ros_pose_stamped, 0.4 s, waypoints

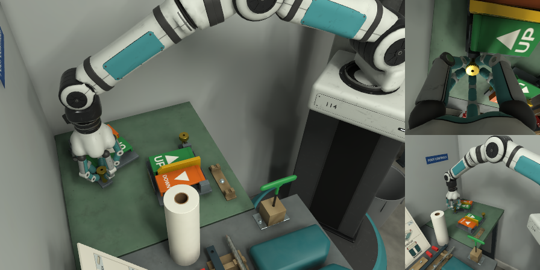R 546 -490 58, 0 0 -100, -44 90 0, 30, tips 0 -23 147, 21 -7 147, 14 19 147, -13 18 147, -22 -7 147. Base. Camera 918 59 754, -61 -40 -69, -54 84 0
pose: {position: {x: 0.5465, y: -0.4903, z: 0.0578}, orientation: {x: -0.227, y: 0.974, z: 0.001, w: 0.001}}
gripper: {position: 0.0298}
thumb: {thumb_x: 0.0000, thumb_y: -0.0228, thumb_z: 0.1468}
index: {index_x: 0.0214, index_y: -0.0067, index_z: 0.1470}
middle: {middle_x: 0.0137, middle_y: 0.0187, middle_z: 0.1467}
ring: {ring_x: -0.0134, ring_y: 0.0183, ring_z: 0.1468}
little: {little_x: -0.0218, little_y: -0.0072, little_z: 0.1469}
base: {forward: 0.0000, left: 0.0000, turn_left: 0.000}

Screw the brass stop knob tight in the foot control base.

pose: {position: {x: 0.5468, y: -0.4903, z: 0.0558}, orientation: {x: -0.059, y: 0.998, z: 0.002, w: 0.001}}
gripper: {position: 0.0095}
thumb: {thumb_x: 0.0000, thumb_y: -0.0159, thumb_z: 0.1440}
index: {index_x: 0.0110, index_y: -0.0041, index_z: 0.1425}
middle: {middle_x: 0.0078, middle_y: 0.0110, middle_z: 0.1422}
ring: {ring_x: -0.0074, ring_y: 0.0097, ring_z: 0.1426}
little: {little_x: -0.0119, little_y: -0.0043, little_z: 0.1425}
